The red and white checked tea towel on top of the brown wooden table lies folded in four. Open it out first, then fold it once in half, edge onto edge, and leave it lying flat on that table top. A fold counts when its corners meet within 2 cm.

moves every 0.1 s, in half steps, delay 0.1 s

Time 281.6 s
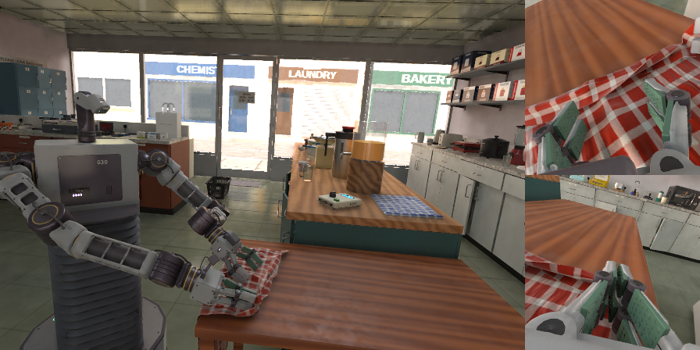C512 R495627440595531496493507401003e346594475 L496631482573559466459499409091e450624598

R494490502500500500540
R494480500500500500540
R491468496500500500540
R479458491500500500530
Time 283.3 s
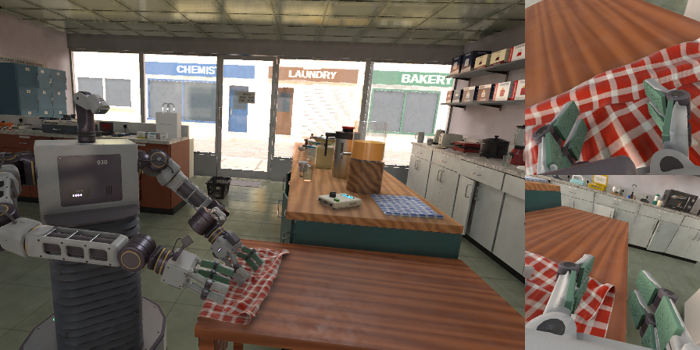C512 R479612433595531496493507400061e324588451 L496631482573559466459499409091e450624598

L516504498
L530504496
L536502497502500499500
L543502497
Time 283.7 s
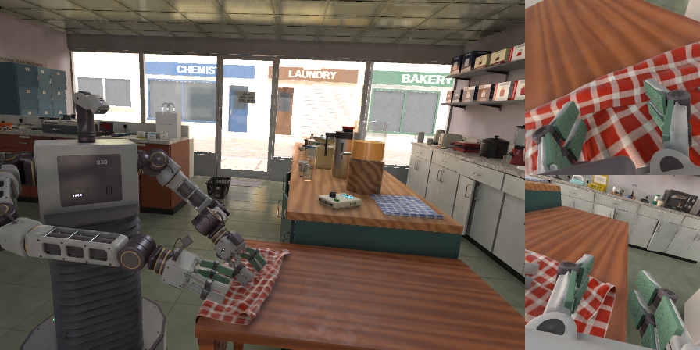C512 R479612433595531496493507400061e325588451 L500631481573559466459499409091e451623598

L557502495502502499500
L566502493
L573502493501502498500
L573502493501504498500
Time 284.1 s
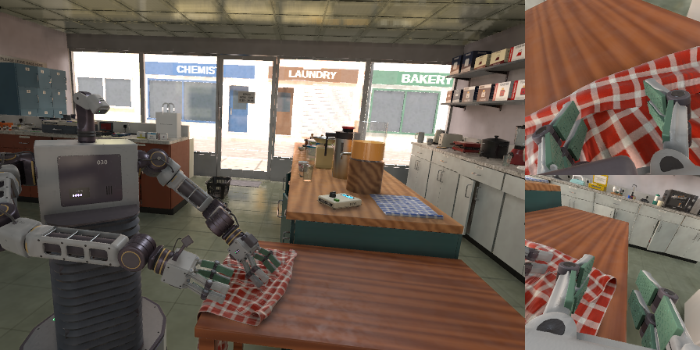C512 R479612433595531496493507400061e325588451 L512631480573559465457499410091e452621596

L573502495
L573502493504502499500
L572502491504502499500
L573502493502502499500
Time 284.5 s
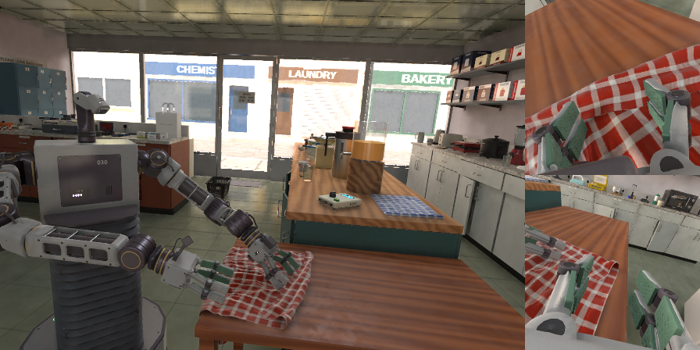C512 R479612433595531496493507400061e324588451 L527631478572559464455500411091e455619593

L571502494501502498500
L573502493501502498500
L573502493502502499500
L573502493502502499500
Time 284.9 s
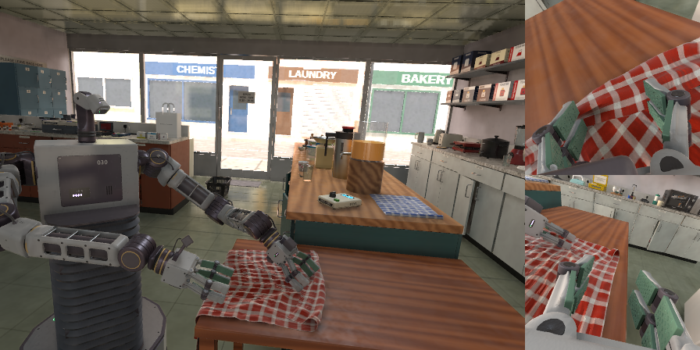C512 R479612433595531496493507400061e324588451 L543631476571559462454500411091e457615587

L571502494503502497500
L571502494503502497500
L573502493501502498500
L573504493502502499500
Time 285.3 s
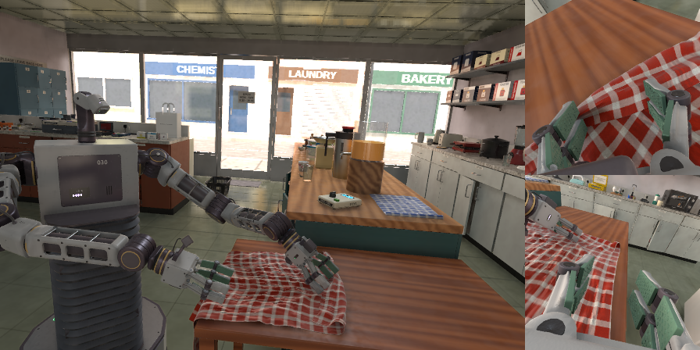C512 R479612433595531496493507400061e324588451 L558631474571559461452500412091e458610579

L571502494
L567502495503502497500
L557502495
L543502497
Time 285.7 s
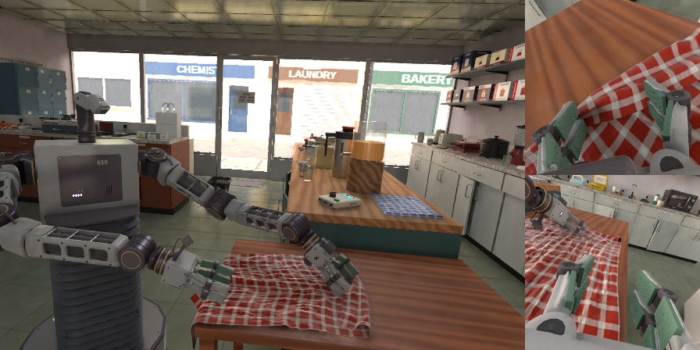C512 R479612433595531496493507400061e324588451 L573631472570559460450500413091e460602566

L521502501
hold
L497502505502500499500
hold
